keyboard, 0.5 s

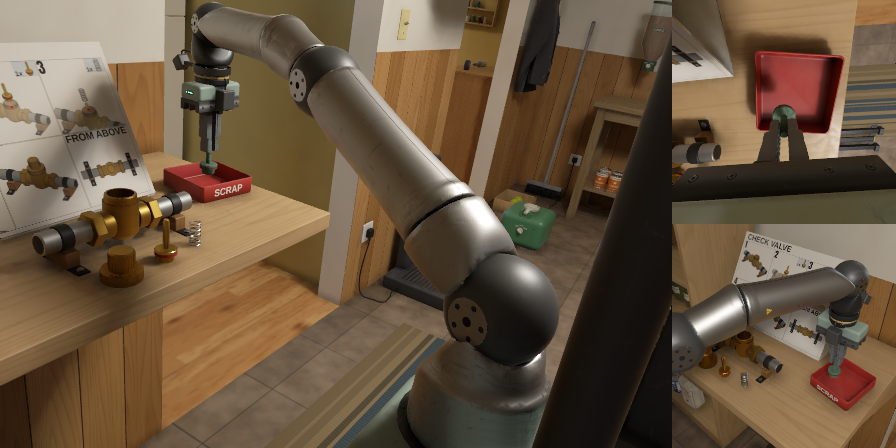R -210 315 1084, 0 100 0, 52 0 85, 9. Camera 1297, 5 38 92, 99 -12 0

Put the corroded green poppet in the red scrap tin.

> f24 x9
